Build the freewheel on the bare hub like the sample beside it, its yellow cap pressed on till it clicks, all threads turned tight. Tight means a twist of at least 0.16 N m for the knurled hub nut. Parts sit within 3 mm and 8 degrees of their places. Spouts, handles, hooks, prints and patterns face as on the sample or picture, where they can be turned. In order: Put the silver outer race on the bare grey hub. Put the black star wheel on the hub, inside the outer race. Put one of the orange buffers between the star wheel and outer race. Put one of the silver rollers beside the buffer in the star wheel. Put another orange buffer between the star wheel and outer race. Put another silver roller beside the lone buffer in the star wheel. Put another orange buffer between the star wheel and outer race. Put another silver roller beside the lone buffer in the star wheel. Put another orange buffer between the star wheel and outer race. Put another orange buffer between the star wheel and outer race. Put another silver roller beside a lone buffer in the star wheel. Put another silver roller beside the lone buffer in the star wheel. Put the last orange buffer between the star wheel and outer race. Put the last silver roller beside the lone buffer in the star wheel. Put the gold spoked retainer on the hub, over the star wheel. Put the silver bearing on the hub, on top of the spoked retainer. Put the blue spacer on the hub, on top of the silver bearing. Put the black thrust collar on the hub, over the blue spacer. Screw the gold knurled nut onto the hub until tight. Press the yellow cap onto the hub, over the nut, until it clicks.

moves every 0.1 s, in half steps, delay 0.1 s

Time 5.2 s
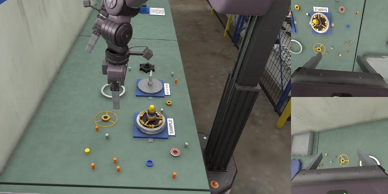C538 R445614470457582463480531593110e515558561 L480618403500600500497500400110e537499389

R561540567551410500500e481448502
R555534579547420495500e485450504
R550528585542428492500e489454506
R542520589537438489500e490458500
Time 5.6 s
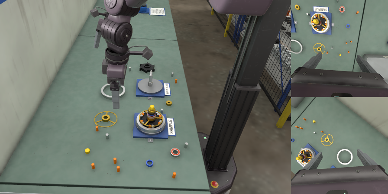C538 R457623485478595476424499565110e511546564 L480618403500600500497500400110e537499389

R536512587530448486500e492464499
R531506580527456486500e495468497
R526502571521466488500e493474495
R522500559517474489500e498478497
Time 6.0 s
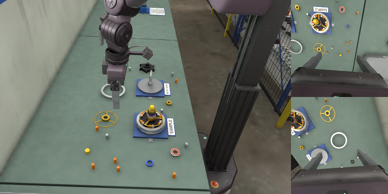C538 R464626503494600492405496532110e509538567 L480618403500600500497500400110e537498389

R518498545513482490500e498484494
R511498530508488494500
R507498515
hold
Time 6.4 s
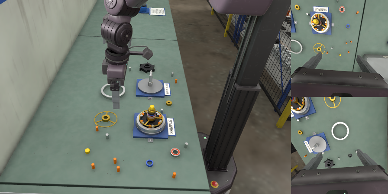C538 R467626511500600500402500519110e509534567 L480618403500600500497500400110e537499389

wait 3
R505498503
hold
hold
R504498502
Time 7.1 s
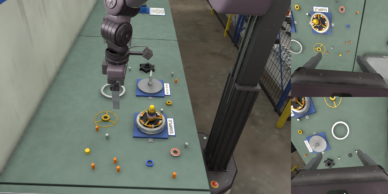C538 R467626511500600500402500519110e509534568 L480618403500600500497500400110e537499389

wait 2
R502500503 L501500502
R502510503e499512493 L501508502e491514505
R504522502e499524493 L504520502e494526505
R504534502e499536493 L504532502e495538504
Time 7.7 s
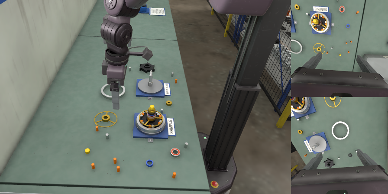C538 R467628511500600500402500520110e509537568 L480620403500600500497500400110e536501389

R501542502e499544493 L501540502e491544505
R502550503e500548490 L501550502e487548506
R504542502e499542493 L502544503e489544506
R502538503e499540493 L504538502e494542505
